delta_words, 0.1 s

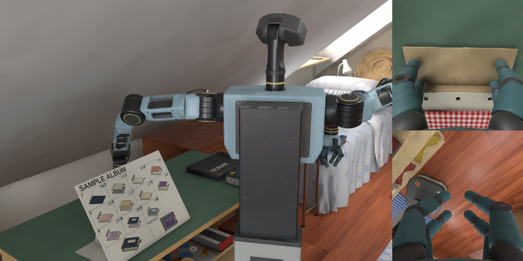R 559 708 1793, 0 100 0, 98 0 19, 20, tips 19 -18 131, 19 18 131, -19 18 131, -19 -18 131. L -352 831 1745, -4 100 -6, -78 0 63, 112, tips 19 66 131, 19 -66 131, -19 -67 131, -19 65 131. Base. Camera 850, -1 29 96, 100 3 0

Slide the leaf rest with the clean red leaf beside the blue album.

R away 1 tipaway 0t500500500i500500500m500500500r500500500 L down 2 away 1 tipaway 0t500499500i500500499m500502500r500498501 B506496500
